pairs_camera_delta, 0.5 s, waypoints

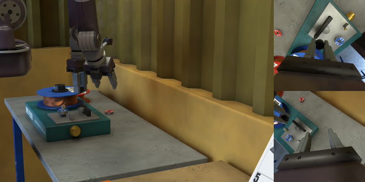R -110 -26 1540, 19 61 77, 96 7 -29, 54. L -224 -8 1704, 1 97 22, -63 18 -76, 26. Base. Camera 527, 0 -98 -22

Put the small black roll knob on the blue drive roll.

R: position x=+0 y=+0 z=+0 | L: position x=-48 y=+18 z=-49 rotation rx=+0.0 ry=-20.3 rz=-4.7 grip=-26 | base forward=+0 left=+0 turn_left=+0.0
